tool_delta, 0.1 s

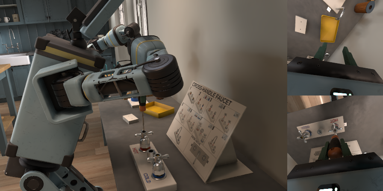R -30 309 984, 0 100 -1, -25 1 97, 33. L -12 255 1501, 27 95 14, 77 -30 57, 50. Base. Camera 570, -2 29 96, 100 7 0

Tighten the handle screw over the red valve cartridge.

R500500505500500532467 L500500500
